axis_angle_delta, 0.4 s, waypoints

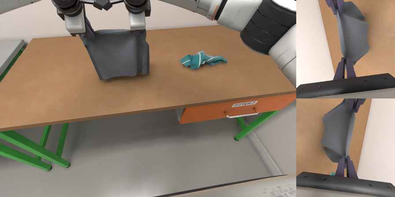R 720 -49 1054, 64 -2 -77, 77 -1 64, 8. L 721 134 1055, 63 -1 -77, -77 2 -63, 8. Base. Head -9 52. Camera 145 -11 1325, 61 -9 -78, -15 -99 0

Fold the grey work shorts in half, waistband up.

right position: 0.0 0.0 0.0; rotation: -0.49 -0.79 -0.38 0.2; gripper: 0.4
left position: 0.0 0.0 0.1; rotation: 0.56 -0.72 0.41 0.1; gripper: 0.7
base: 0.0 0.0 0.0
head: 0.6 -0.3
